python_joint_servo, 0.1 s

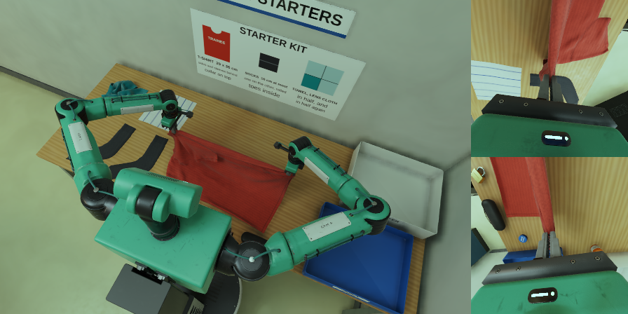R joints 95 50 -112 103 92 -73 -38, 563 -278 1086, -6 1 -100, 100 -1 -6, 4. L joints 86 54 -99 102 88 -80 -44, 565 307 1085, -7 0 -100, -100 2 7, 4. Torso joints 837. Base. Camera -90 -242 2303, 45 16 -88, 37 -93 3
right.servo_j([1.661, 0.878, -1.957, 1.799, 1.609, -1.271, -0.667])
right.gripper.move(0.004)
left.servo_j([1.496, 0.947, -1.736, 1.774, 1.532, -1.401, -0.762])
left.gripper.move(0.004)
torso.move(0.837)
base.move(0.000, 0.000, 0.000)

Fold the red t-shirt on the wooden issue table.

right.servo_j([1.695, 0.888, -1.940, 1.814, 1.633, -1.310, -0.667])
right.gripper.move(0.003)
left.servo_j([1.529, 0.955, -1.724, 1.786, 1.557, -1.438, -0.762])
left.gripper.move(0.001)
torso.move(0.816)
